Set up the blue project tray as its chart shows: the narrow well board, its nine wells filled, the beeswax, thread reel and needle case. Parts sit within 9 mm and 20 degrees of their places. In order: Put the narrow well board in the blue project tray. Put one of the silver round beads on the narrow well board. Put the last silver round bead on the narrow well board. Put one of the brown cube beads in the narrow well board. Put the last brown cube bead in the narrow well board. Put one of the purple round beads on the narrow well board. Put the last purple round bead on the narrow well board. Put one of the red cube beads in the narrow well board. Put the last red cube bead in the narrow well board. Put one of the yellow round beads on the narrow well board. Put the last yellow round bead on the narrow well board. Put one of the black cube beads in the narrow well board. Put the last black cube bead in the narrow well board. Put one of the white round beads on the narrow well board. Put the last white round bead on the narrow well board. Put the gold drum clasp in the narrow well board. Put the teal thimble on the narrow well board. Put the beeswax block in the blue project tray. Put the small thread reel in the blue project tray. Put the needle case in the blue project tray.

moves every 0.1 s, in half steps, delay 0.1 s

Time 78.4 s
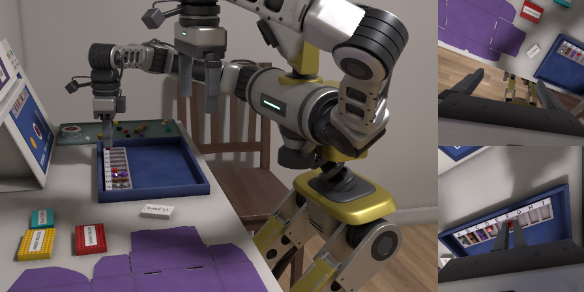C520 R434606533499600501491499600011e454561602 L490557452500600500461500592110e551528424

R541522442498484498500
R523526468500490500500
R508526490500494500500
R500518500
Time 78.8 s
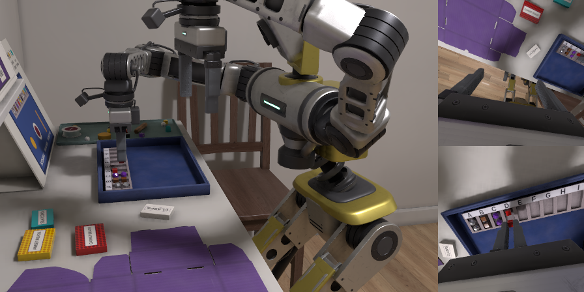C520 R444610521500600501479499598011e451562592 L490557452500600500462500592110e551528424

R498510502
hold
hold
hold
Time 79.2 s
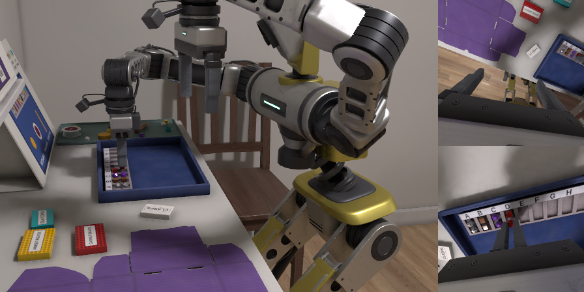C520 R444613521500600500478500598011e451564592 L490557452500600500462500592110e551528424

R500508502
R500514502
R500516500
R500510500500500502510
R500506500500500502506
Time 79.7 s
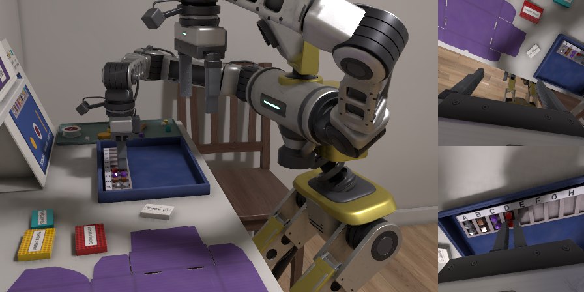C520 R443615521500600500478500598011e451565592 L490557452500600500462500592110e551528424

R500502500500500500500
hold
R500500500
hold
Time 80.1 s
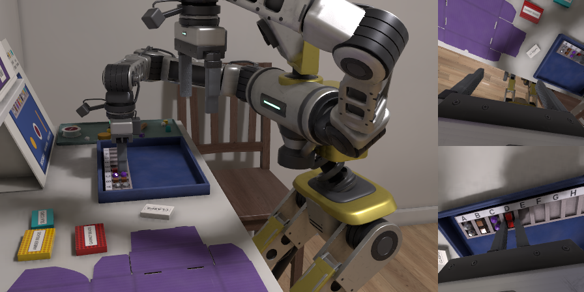C520 R444615521500600500478500598017e451565592 L490557452500600500462500592110e551528424

hold
R500480500
R499458506500502500507
R491452533500512500500
R480462563500522500500
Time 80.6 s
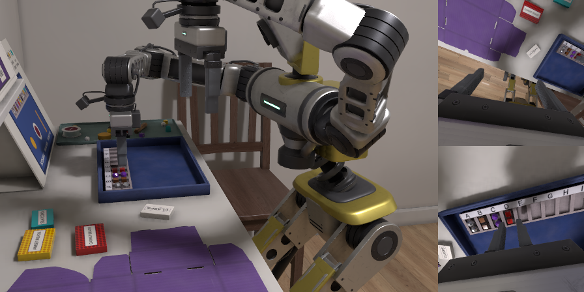C520 R443610522500600500480500598024e451563592 L490557452500600500461500592110e551528424

R473480586500530500500e520494578
R471492596500532500500e526498586
R472498598500534500500
R470500598500534500500
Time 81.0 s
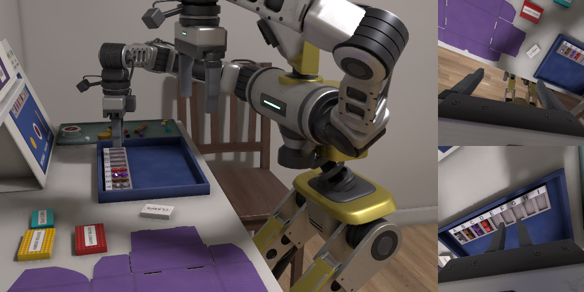C520 R438606540500600500501500600024e455562607 L490557452500600500462500592110e551527424

R470500600500534500500
R470500600500532498500
R470500600502532500500
R470500600502534500500
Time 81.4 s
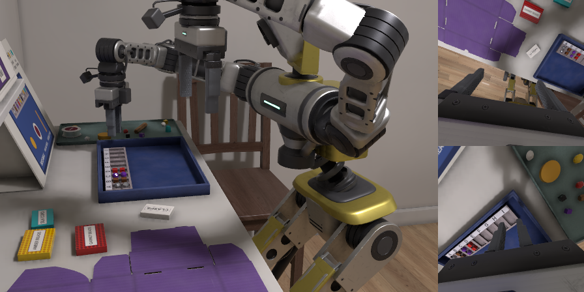C520 R431606562500600499526501597024e463565623 L490557452500600500462500592110e551528424

R472500600500534500500
R470500600500534500500
R470500600502534500500
R471502596502532500500
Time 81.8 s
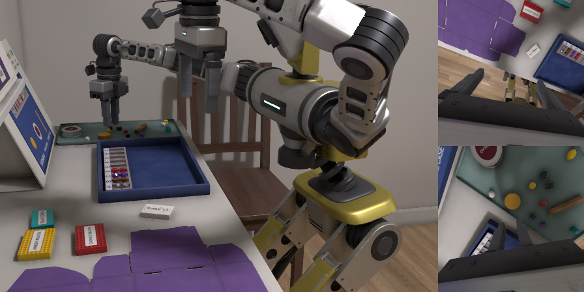C520 R425606583500600500549500587024e471568634 L490557452500600500462500592110e551528424

R475506587500530500500
R480512571500528500500
R486518544502518500500
R494522519502508500500
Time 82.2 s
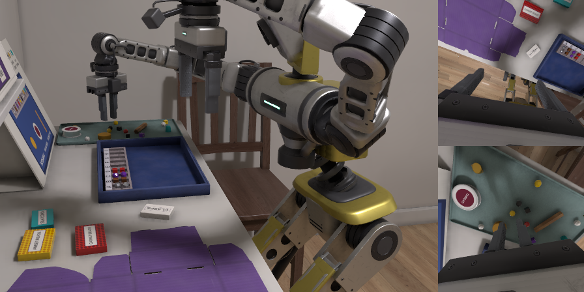C520 R420608600500600500567500574024e477570640 L490557452500600500462500592110e551528424

R499516504
R500508500500502500500
R500504500
hold
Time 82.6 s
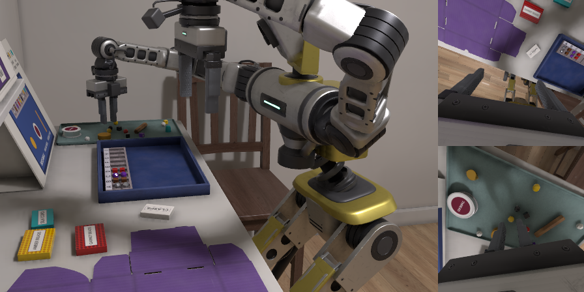C520 R419611601500600500569500573024e478571641 L490557452500600500462500592110e551528424

hold
hold
R500518500
R500534500
R500534500
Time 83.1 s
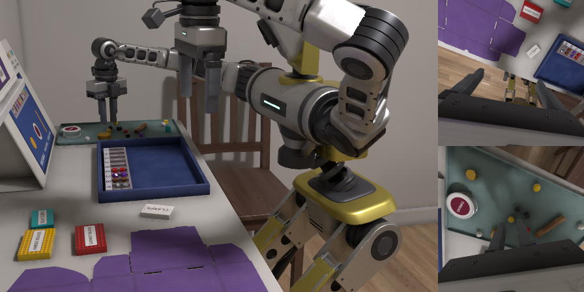C520 R419612601500600500569500573024e478571641 L490557452500600500462500592110e551527424

R498522498
R500510498
hold
R500500500
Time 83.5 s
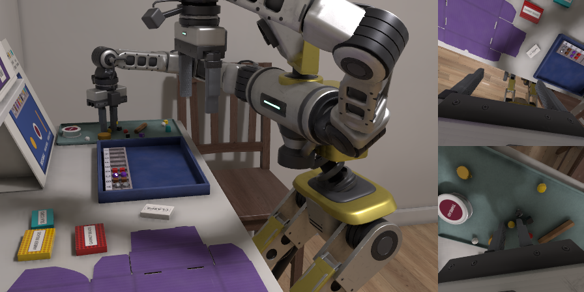C520 R419617601500600500569500573024e479572641 L490557452500600500462500592110e551527424

R498500500500500500476
hold
hold
hold
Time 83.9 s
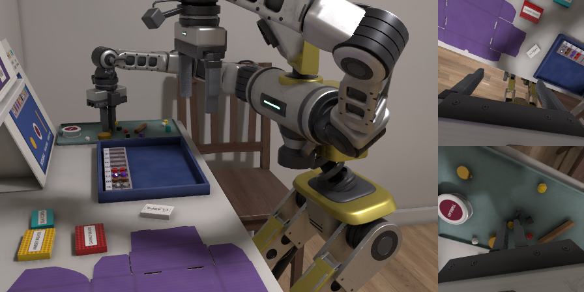C520 R419617601500600500569500573013e479572641 L490557452500600500462500592110e551527424

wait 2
R500480500e500490498
R501458496500496500500e498486498
R508446473500488500500e488484489
R513452448500478500500e478486481
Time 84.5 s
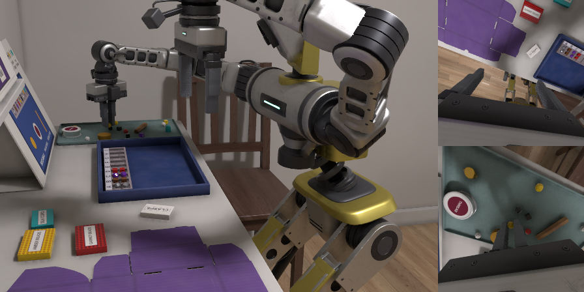C520 R420612600500600500567500574013e478571641 L490557452500600500462500592110e551528424

R519468424500470500500e475482476
R521486413500468500500e470486471
R522496407500466500500
R523500405500466500500
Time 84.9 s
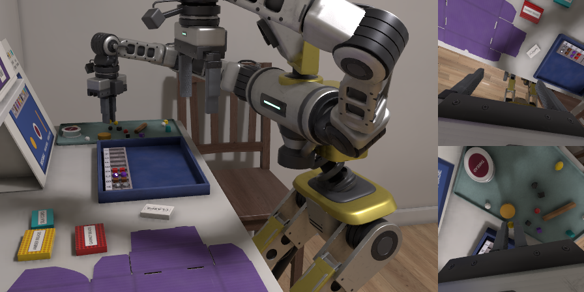C520 R424606584499600500549500587013e473567636 L490557452500600500461500592110e551528424

R523500405498466500500
R523500405498468500500
R523502405500468500500
R523500405500466500500e464484441
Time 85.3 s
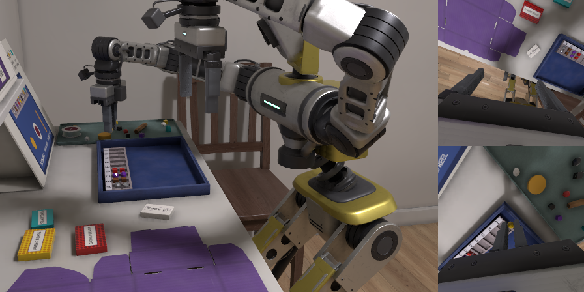C520 R429606563500600500527500596013e465566626 L490557452500600500462500592110e551527424

R522500407500466500500
R522500407500466500500
R523502405498466500500
R522504407498468500500
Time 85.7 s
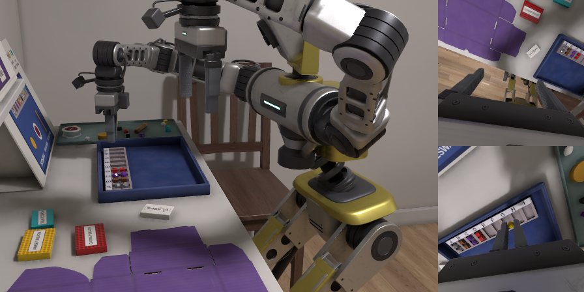C520 R434606543500600501501499600013e457563612 L490557452500600500462500592110e551528424

R519512420500470500500
R516524436500472500500
R508530465498482500500
R503528488498492500500
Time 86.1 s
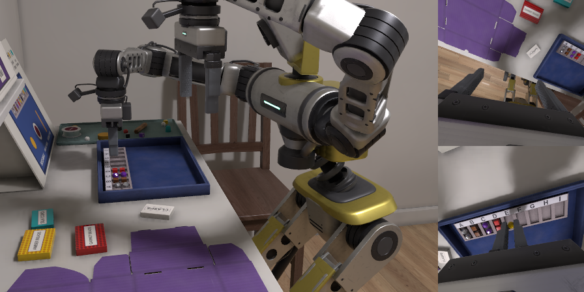C520 R437610527500600500480500598013e452563598 L490557452500600500462500592110e551528424

R500518500
R500508500
hold
hold
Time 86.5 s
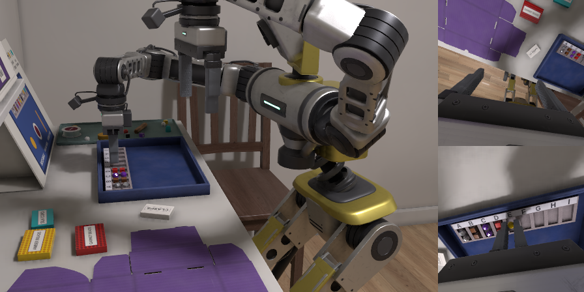C520 R438613527500600500478500598013e452565598 L490557452500600500462500592110e551528424

hold
R500508502
R500514502502498500500
R500516500
R500510500500500500510
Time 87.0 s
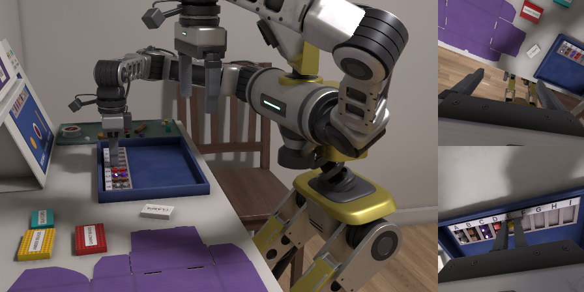C520 R437615527500600500478500597013e452566598 L490557452500600500462500592110e551528424

R500506500500500500506
hold
hold
hold
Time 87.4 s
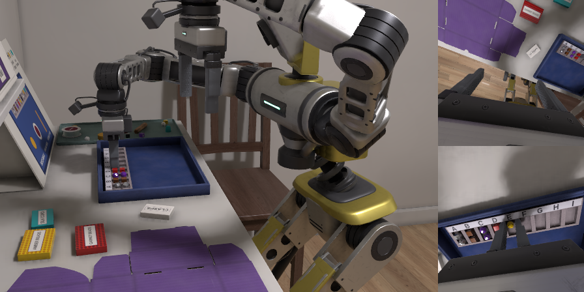C520 R437616527500600501477499597019e452566597 L490557452500600500462500592110e551528424

hold
hold
hold
hold
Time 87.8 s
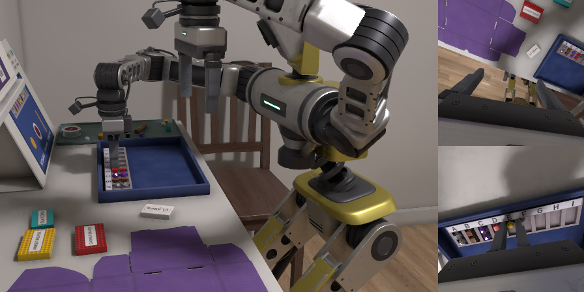C520 R437616527500600500477499597019e452566597 L490557452500600500462500592110e551528424

hold
hold
hold
R502478500e502484500
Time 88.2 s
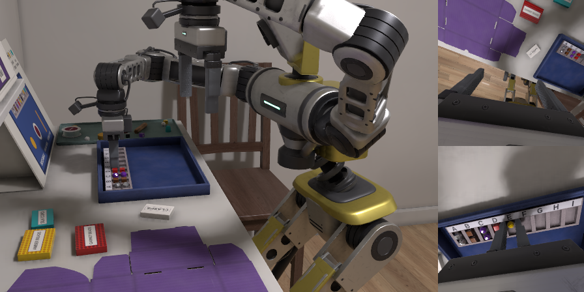C520 R437616527500600500477500597019e452566597 L490557452500600500462500592110e551528424

R501458506500504500505e505472505
R496452528500514500500e509478524
R490462555500526500500e514488546
R486476573500534500500
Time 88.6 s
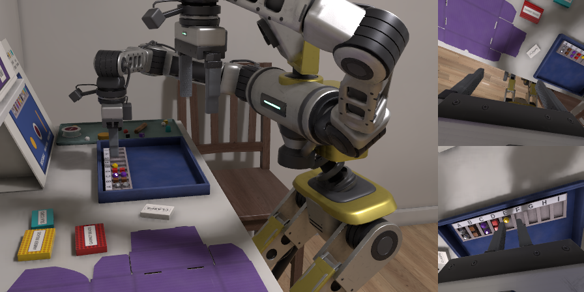C520 R437608531500600500484500599024e453563599 L490557452500600500462500592110e551527424

R486490581500536500500
R486498583500538500500
R484500582500538500500
R484500582500538500500
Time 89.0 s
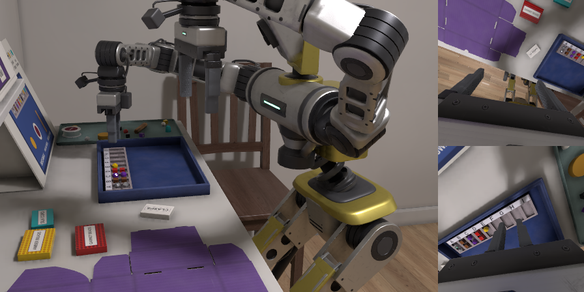C520 R434606548500600500512500599024e458563613 L490557452500600500462500592110e551528424

R486500583500538500500
R486500583500538500500
R486500583500538500500
R486500583500538498500
